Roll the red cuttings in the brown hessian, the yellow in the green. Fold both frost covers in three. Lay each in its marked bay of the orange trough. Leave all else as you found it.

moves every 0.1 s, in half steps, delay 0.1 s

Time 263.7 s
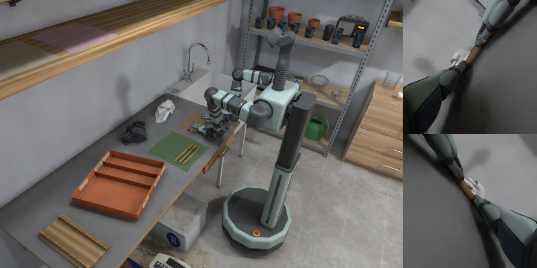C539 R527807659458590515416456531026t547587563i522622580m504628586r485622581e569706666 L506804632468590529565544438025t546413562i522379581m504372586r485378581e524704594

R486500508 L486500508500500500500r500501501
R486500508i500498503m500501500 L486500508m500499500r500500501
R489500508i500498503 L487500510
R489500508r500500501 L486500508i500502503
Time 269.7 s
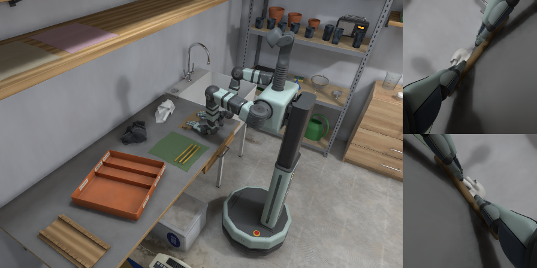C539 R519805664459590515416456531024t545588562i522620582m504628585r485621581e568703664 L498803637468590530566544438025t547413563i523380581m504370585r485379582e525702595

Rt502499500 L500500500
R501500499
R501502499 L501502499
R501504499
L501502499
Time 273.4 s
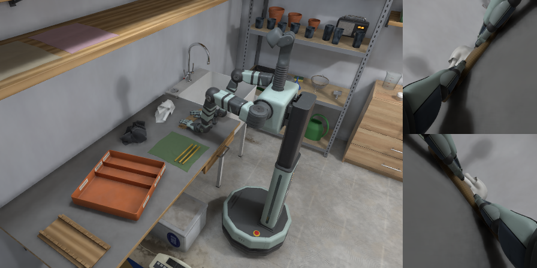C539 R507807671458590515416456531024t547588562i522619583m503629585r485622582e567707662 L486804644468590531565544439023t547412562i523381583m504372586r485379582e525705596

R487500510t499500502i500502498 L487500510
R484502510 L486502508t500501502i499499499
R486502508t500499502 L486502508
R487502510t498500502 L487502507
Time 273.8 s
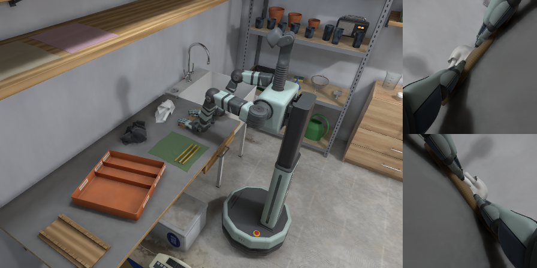C539 R503807673458590515416456531025t547587562i522620582m503629585r485622582e567708662 L482804646468590531566544439024t546412562i523380582m504372586r485379582e525706596

R487502510t500499502 L486502508
R487502510t499499502 L486502508t501502502
R486502511500500497500 L486502508
R489502511 L486502508
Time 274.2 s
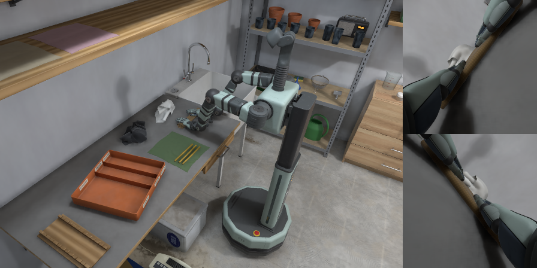C539 R500807675458590515416455531025t547588562i522620581m503629585r485622582e567709662 L479804648468590531565544439024t546412562i522380581m504372586r485379582e525708595

R489502511 L489504508
L493504504
R499504501
Lt501502503
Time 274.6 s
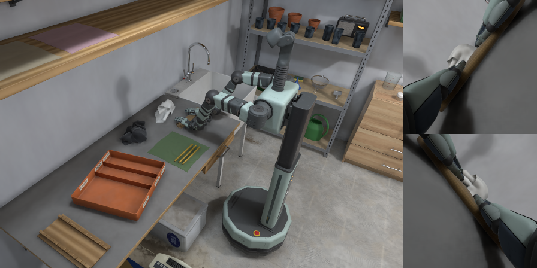C539 R497807677459590515416456531025t547587562i522620581m503629585r485622582e567710662 L476804650468590531566545439024t546413562i522380581m504372586r485379582e525709595

R503504500t499499503
hold
hold
R503504500 L501502499
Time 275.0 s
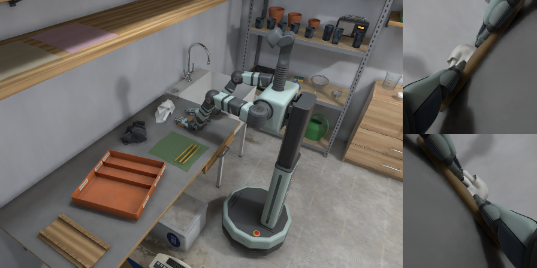C539 R497807677459590515416456531025t547587563i522620581m503629585r485622582e567710662 L476804650468590531566545439024t546413562i522380581m504372586r485379582e525709595

R503496500 L501494499
R504484499t500498502 L504484499
R509470497 L507472496
R517460492t500500501 L514466492499500501500t501500500
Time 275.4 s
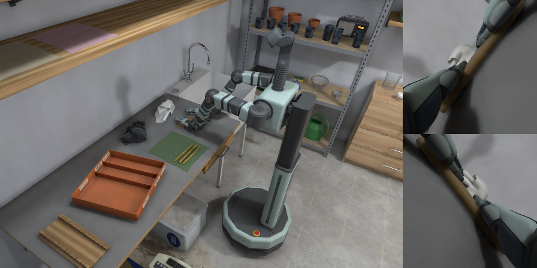C539 R497805677459590515415457531026t546586564i522620581m503629585r485622582e567706662 L477802649468590530566544439026t547414564i522380581m504372586r485379582e525705595

R529464483t500501499 L527470485t500499498
R537476478t500502498 L537480478499500501500t499498498
R540488475 L540490475
R539496477 L539496477
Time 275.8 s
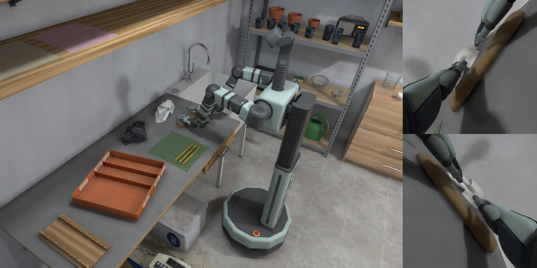C539 R503799674459590515415457531026t547587564i522620581m503629585r485622582e567699662 L482797647468590530565544438025t547413563i522380581m504372586r485379582e526699596

R533502479 L533500479
R524502485t501500500 L524502485t501500500
R514500492 L514500492
hold
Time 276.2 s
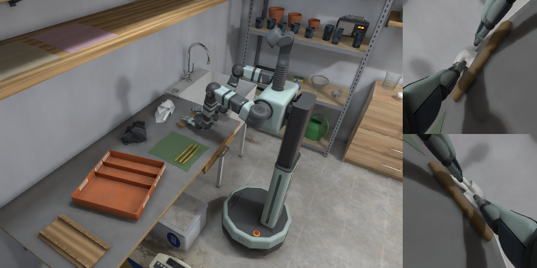C539 R510799670459590515415457531025t547587563i522620581m503629585r485622582e568697663 L488797643468590530565544438025t547413563i522380581m504372586r485379582e526697595

Rt498501500 Lt498499500
Rt497501500 Lt497499500
R500502500 L500502500
R497512500t499500500 L497512500t499500500
R496522501t501499500 L496522501t501500500
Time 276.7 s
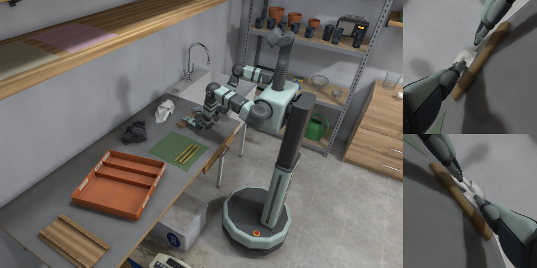C539 R510799670459590515415457531024t545588563i522620581m503629585r485622582e568698663 L489797642468590529565544438024t545412563i522380581m504372586r485379582e526697595

R494526503501500501500 L496526501
R493524504 L496524501501498499500
R497514500t501500500 L499514501
R501504499 L500504500
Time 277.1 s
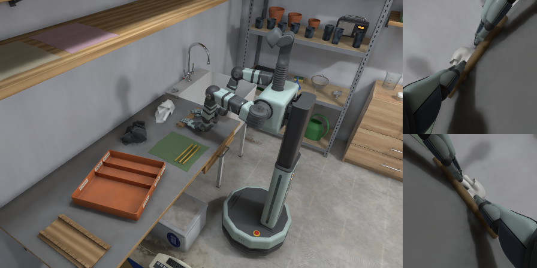C539 R508804670459590516416456531025t546587563i522620581m503629585r485622582e567703662 L487802643468590529566544439024t546413563i522380581m504372586r485379582e525703596

hold
Lt501500500
Li501500501
hold
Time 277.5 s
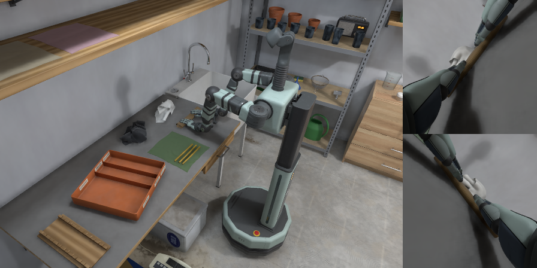C539 R508805670459590516416456531025t547587563i522620581m503629585r485622582e567704662 L487803643468590530566544439025t547413563i522379581m504371586r485378582e525703596

Lt499500500r501500500
Li499500500m500500499
R501500499 L501500499i500501500
R501502499
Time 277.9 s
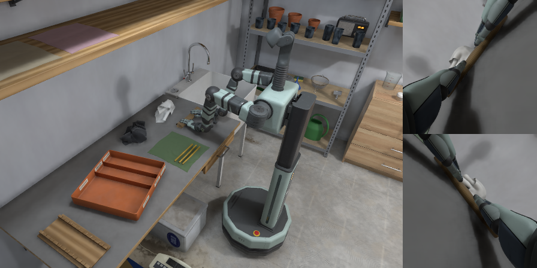C539 R508805670459590516416456531025t547587563i522620581m503629585r485622582e567704662 L487803643468590530566544439025t546413563i523379581m504371586r485378581e525704596

R503504500 L501502499r500501501
R503504500 Li500501500m500500501
R501504499 Li500501499
Li499501499m500500501
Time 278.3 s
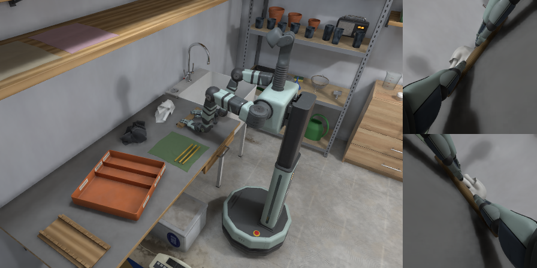C539 R508806670459590516416456531025t547587563i522620581m503629585r485622582e567705662 L487803643468590530566544439025t546413563i523380582m504371585r486378581e525704596

R501504499 Li499501499
Li499501498r499501501
hold
Ri501499501m500499501r500498501 Li500499496
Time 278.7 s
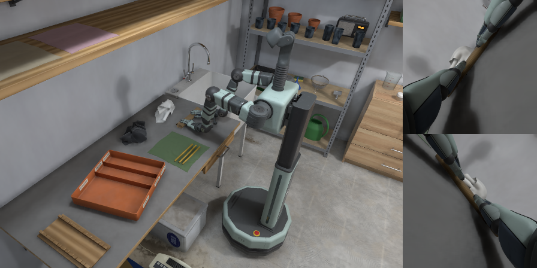C539 R508807670458590516416455531025t547587563i522621581m503630585r485623581e567706662 L487803643468590530566544439025t546413563i522379581m504371585r485378581e525704596

Li500500497
Rr500498502 Li500499499
L501500499500500500500i500500502m500501501
Li500501503r500502502
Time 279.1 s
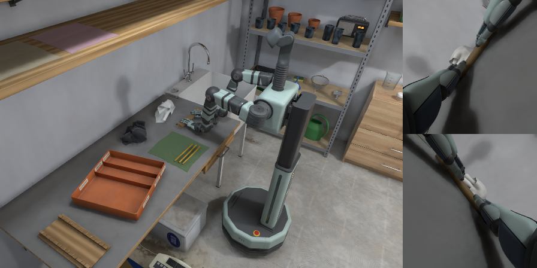C539 R508807670458589516416455531025t547587563i523621581m503629585r485622581e567706662 L487803643468590530566544439025t546413563i522379578m504370585r485378581e525704596

Li500502504
Ri500499502 Lm500501501r500502503
Rm501499501r500498503
R497502503 L497500503i500500501
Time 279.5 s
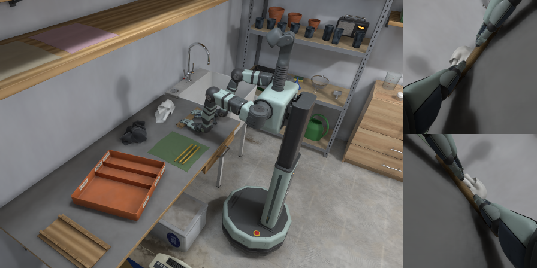C539 R508807670458589516416455531025t547587563i523621581m503629585r485622581e567706662 L487803643467590530566544439025t546413563i522379581m504371585r485378581e525704596

R491502506 L491502506m500501501
R487502507i500499500m500499501r500497503 L489502508i501501501
R486500508i500499500m500499501 L487500510m501500500
R486500508i500498502 L486500508i501502502m500500499
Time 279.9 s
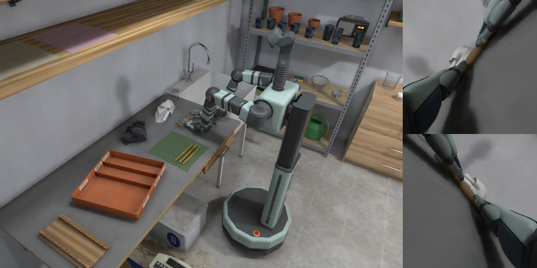C539 R506807671458589516416455531025t547587563i523622580m504629586r485622582e567706662 L485803644467590530566544439025t546413563i522378580m504372586r485378582e525705596

R487500510m500501500 L487502507
R487500510i500498503 L489500508
R489500508 L489500508i500502503m500499500
R487500507r499500500 L487500510m500500501r500501500
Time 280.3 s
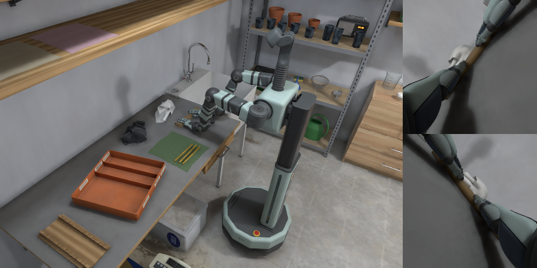C539 R503807674459590516416456531025t547587563i523621581m504629586r485620584e567707662 L482804646468590530566544439025t546413563i523379580m504372585r485379583e525706596

R487500507r500502498 L487500510m500500501
R486500508 L486500508t501500500r500499499
R487502510i499499501 L486500508i500501501r500498498
R487502510i499500500 L486502508
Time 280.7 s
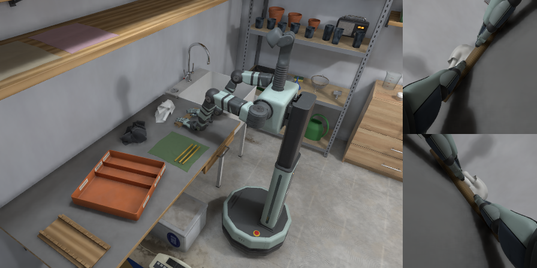C539 R500807675458590516416456531024t546588562i523620582m504629586r485621582e567709662 L479803648468590530566544439024t546412562i523380582m504371586r485380583e525707596

R487500510i500501499 L486502508
R487502510t500499502 L486500508i500500499
R487502510 L487502510i500499499
R491502506 L491502506t500501502
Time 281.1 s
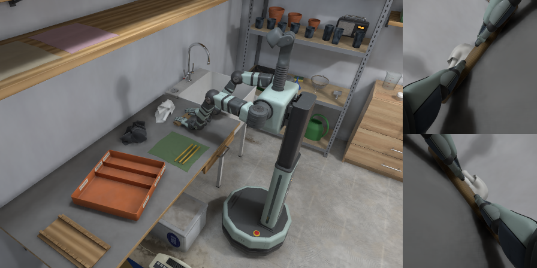C539 R496807678458590515416456531024t547588561i522620582m504629586r485622582e567711662 L475803650468590530566544439024t547412561i523381582m504371586r485378582e525709595

Rt500499502
Lt501502502
Rt500499502 Lt502502502i500500499
Rt501498502 Lt501502502
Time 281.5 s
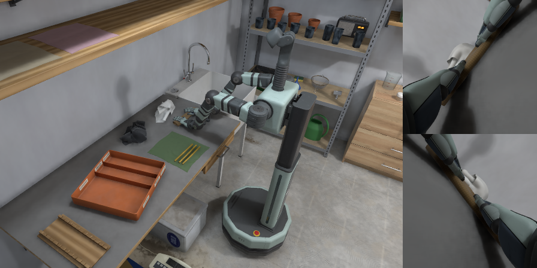C539 R495807678458590515416455531025t547588562i522620582m504629586r485622582e567711662 L474803651468590530566544439025t547412562i523379581m504371586r485378582e525709595

Li499500500
R501502501t500498502
R501496501 L501496499t500501502i500500501
R501486499 L500484500
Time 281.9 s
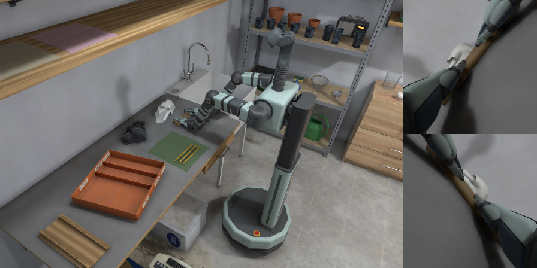C539 R495807678458589515416455531025t547587562i522620582m504629586r485622582e567711662 L474803651468590530566544439025t547413562i522379581m504371586r485378582e525709595

R503472497 L504472499t500501502
R509456494t499501501 L509460494i500499499
R520450489t499502499 L519456488499502501500t500499499
R531454481500500500500t500501498 L530460479
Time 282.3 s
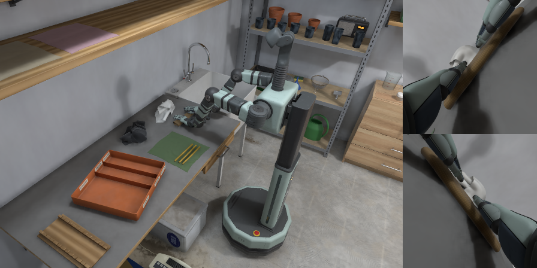C539 R496800678459590516416456531026t547586564i522620582m504629586r485622582e567701662 L475797650468590530566544439026t547414564i523379581m504371586r485378582e525701595

R540460475 L540466475
R543464472t500500499 L544468474
R544468474 L544470474
R546472472 L544472471
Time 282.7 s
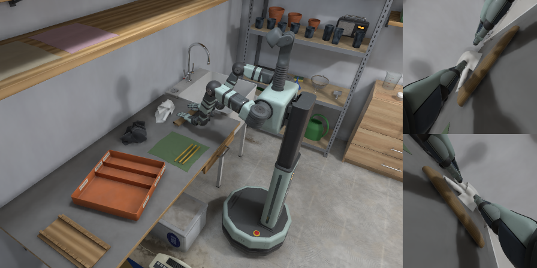C539 R504793673459590516416456531025t546587562i522620582m504629586r485622582e568693662 L483791646468590530565544438026t547413563i523378580m504371586r485378582e526693595

R546474472 L546474470
R544478471 L544476471
R541482474 L540480475
R533488479 L533486479
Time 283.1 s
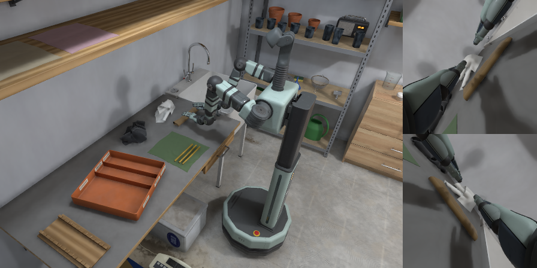C539 R514787667459590516416456531025t546587562i522620582m504629586r485622582e571685663 L494785639468590530565544438026t547413563i523378580m504371586r485378582e527684593

R521494488 L523492486
R510498493
hold
L501498499
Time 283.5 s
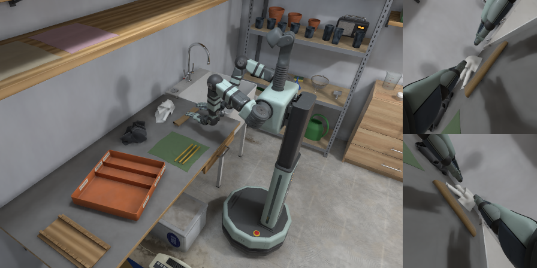C539 R518786664459590515416456531025t546587562i522620582m504629586r485622582e571685664 L497784637468590530565544438026t547413563i523378580m504371586r485378582e527683592

hold
B500502500
B500509500
B499519500
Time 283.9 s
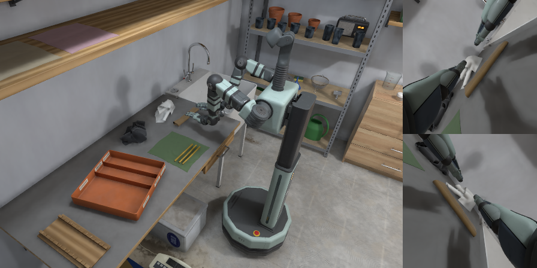C539 R518786664459590515416456531025t546587562i522620582m504629586r485622582e571685664 L497784637468590530565544438026t547413563i523378580m504371586r485378582e527683592

B499530501
B499539501
B499547501
B498554501
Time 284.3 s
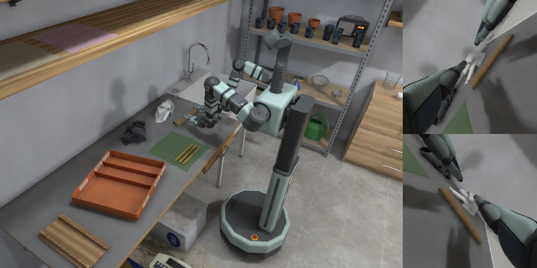C539 R511786652459590515416456531025t546587562i522620582m504629586r485622582e562685649 L490784624468590530565544438026t547413563i523378580m504371586r485378582e518683577

B498559502
B498562502
B498564501
B498563501
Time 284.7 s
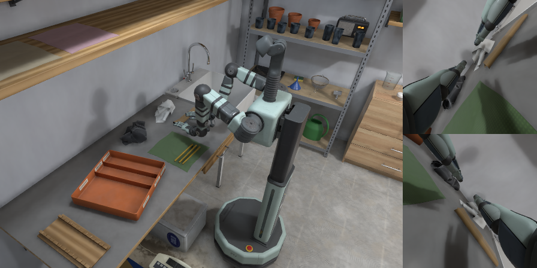C539 R499786632459590515415456530025t546587562i522620582m504629586r485622582e552685632 L478784604468590529566544439026t547413563i523378580m504371586r485378582e508683560

B499560501
R503498500 B499556502
B499550501
B498543501
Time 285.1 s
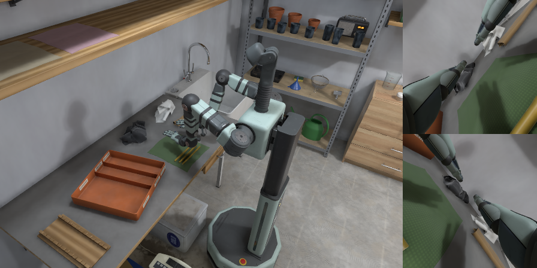C539 R483786606459590515415456530025t546587562i522620582m504629586r485622582e535685604 L463784578468590530566544439026t547413563i523378580m504371586r485378582e492683532

B499534501
B499525501
B500514500
R504500504499498499500
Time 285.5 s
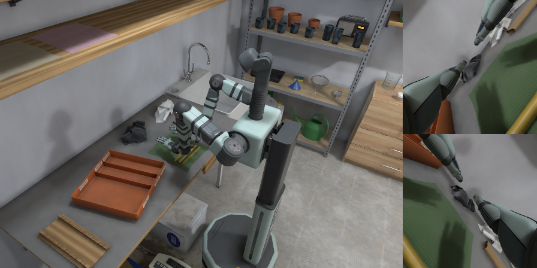C539 R477785594459590515415456530025t546587562i522620582m504629586r485622582e530684595 L456784566468590530566544439026t547413563i523378580m504371586r485378582e487683523

hold
hold
hold
hold
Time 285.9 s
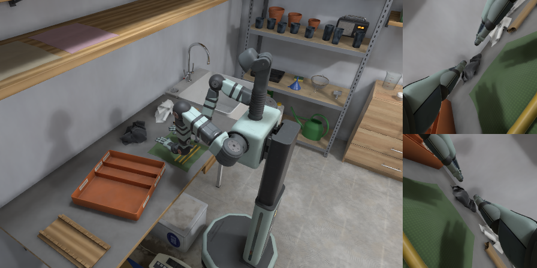C539 R477786595459590514415457529025t546587562i522620582m504629586r485622582e530684593 L456784567468590529566544439026t547413563i523378580m504371586r485378582e486683522

Li500501501
Lt506504502i499504505m500501501
Lt518523514i498512512m500507506r501503504
Lt515548529i497520517m500520514r502511510
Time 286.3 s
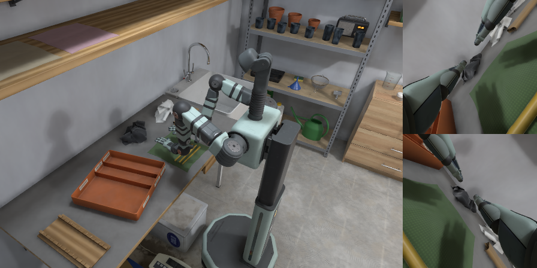C539 R476786594459590514415457529025t546587562i522620582m504629586r485622582e530684593 L456784566468590529566544439025t548413563i522379582m504371586r485378582e486683522

Lt491570538i496526518m500530516r503521516
Lt452578529i497518511m500530512r503523514
Lt455555515i498514507m500520506r502519510
Lt466531501m500510502r502513505
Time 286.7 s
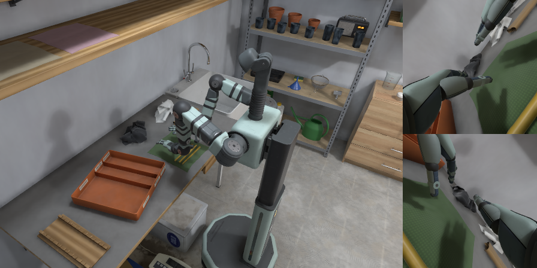C539 R477786594459590514415457529025t546587562i522620582m504629586r485622582e530684593 L456784566468590529566544439064t549478602i518404601m504400603r488397597e486683522

Lt487513497r501507503
Rm500501498 Lt493506498
Rt506496502i499497503m499500500
Rt518478514i498489511m499492507r501497503
